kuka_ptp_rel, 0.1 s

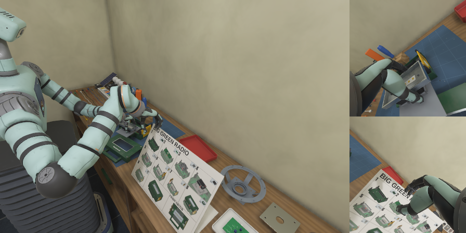R joints 23 73 4 118 96 -100 62, 453 -380 322, 7 0 -100, 100 2 7, 38, tips 13 14 105, 18 64 105, 4 65 105. L joints 44 -4 -47 82 37 -138 137, 471 -23 101, 9 6 -99, -82 -56 -11, 70, tips 13 0 105, 17 -82 106, 3 -83 105. Torso joints 329. Base. Camera 207 -927 738, 47 72 -51, 85 -53 4

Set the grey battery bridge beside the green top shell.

R: PTP_REL {A1 0.03, A2 0.06, A3 0.03, A4 0.00, A5 0.08, A6 -0.02, A7 0.02}
R: GRIP(38.2)
L: PTP_REL {A1 0.53, A2 -1.57, A3 -2.29, A4 -0.62, A5 3.11, A6 -3.20, A7 4.87}
L: GRIP(55.1)
